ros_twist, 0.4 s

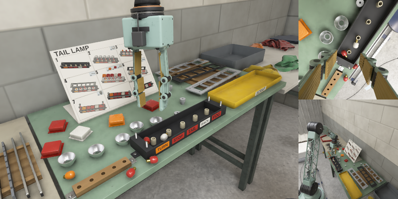R 719 73 148, -3 12 -99, -95 31 6, 63. Base. Camera 606 619 444, 19 -86 -46, -98 -19 -5

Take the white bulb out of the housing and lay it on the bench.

twist: {linear: {x: -0.063, y: -0.009, z: -0.090}, angular: {x: 0.05, y: 0.03, z: 0.62}}
gripper: {position: 0.051}
cmd_vel: {linear: {x: 0.000, y: 0.000}, angular: {z: 0.000}}
